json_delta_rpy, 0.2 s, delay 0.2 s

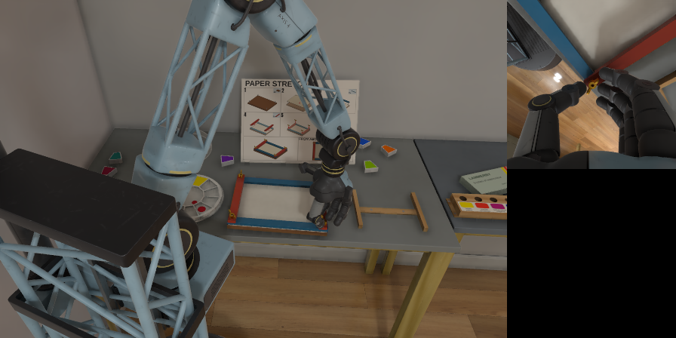R 445 -274 66, 0 0 -100, 93 -38 0, 19, tips 0 -21 174, 30 21 177, 0 21 177, -30 21 177. Base. Camera -348 -398 864, 72 31 -62, 40 -92 0

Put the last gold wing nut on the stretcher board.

{"arm": {"position": {"x": -0.1, "y": 1.6, "z": 0.0}, "rotation": {"roll": 0.3, "pitch": -0.1, "yaw": -21.6}, "grip": 0.17}}
